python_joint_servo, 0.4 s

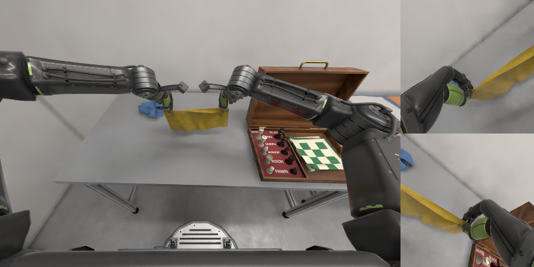R joints 86 33 -79 102 50 -84 68, 559 -100 164, 7 -1 -100, 100 -1 7, 0, tips 15 41 123, 24 56 125, 6 55 125, -10 43 56, -22 42 51. L joints 117 35 -120 105 66 -58 79, 559 136 162, 7 0 -100, -100 1 -7, 0, tips 16 -43 122, 23 -55 125, 6 -53 124, -10 -43 56, -22 -41 51. Torso joints 345. Base. Head 0 49. Camera 101 0 530, 66 0 -75, 0 -100 0
right.servo_j([1.496, 0.575, -1.377, 1.786, 0.873, -1.471, 1.193])
right.gripper.move(0.000)
right.move_thumb(0.015, 0.041, 0.123)
right.move_index(0.024, 0.056, 0.125)
right.move_middle(0.006, 0.055, 0.125)
right.move_ring(-0.010, 0.043, 0.056)
right.move_little(-0.022, 0.042, 0.051)
left.servo_j([2.035, 0.613, -2.089, 1.825, 1.144, -1.004, 1.381])
left.gripper.move(0.000)
left.move_thumb(0.016, -0.043, 0.122)
left.move_index(0.023, -0.055, 0.125)
left.move_middle(0.006, -0.053, 0.124)
left.move_ring(-0.010, -0.043, 0.056)
left.move_little(-0.022, -0.041, 0.051)
torso.move(0.345)
base.move(0.000, 0.000, 0.000)
head.move(-0.001, 0.850)

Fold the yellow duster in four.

right.servo_j([1.465, 0.556, -1.401, 1.696, 0.824, -1.385, 1.162])
right.move_thumb(0.017, 0.057, 0.116)
right.move_index(0.022, 0.047, 0.122)
right.move_middle(0.005, 0.047, 0.120)
right.move_little(-0.021, 0.042, 0.052)
left.servo_j([1.980, 0.581, -2.100, 1.732, 1.105, -0.949, 1.366])
left.move_thumb(0.017, -0.058, 0.116)
left.move_index(0.022, -0.046, 0.122)
left.move_middle(0.006, -0.046, 0.121)
left.move_ring(-0.010, -0.044, 0.056)
left.move_little(-0.021, -0.041, 0.051)
